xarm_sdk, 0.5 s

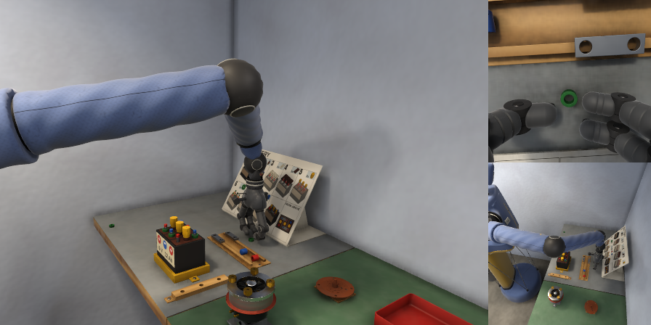R 891 -325 18, -1 0 -100, 40 92 0, 23, tips 0 -24 159, 15 21 160, -15 21 160. Base. Camera -54 -1042 558, 76 61 -23, 63 -78 1
arm.set_servo_cartesian([891.4, -324.8, 17.8, -179.8, -0.4, 156.3])
arm.set_gripper_position(128)
arm.move_thumb(0.0, -24.0, 158.9)
arm.move_index(15.2, 21.3, 160.2)
arm.move_middle(-15.2, 21.4, 160.0)
base.move(0.0, 0.0, 0.0)

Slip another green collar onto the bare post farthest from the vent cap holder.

arm.set_servo_cartesian([890.6, -324.2, 5.5, -179.8, -0.5, 156.4])
arm.set_gripper_position(43)
arm.move_thumb(0.0, -17.4, 159.0)
arm.move_index(15.2, 11.9, 160.2)
arm.move_middle(-15.2, 11.9, 160.0)
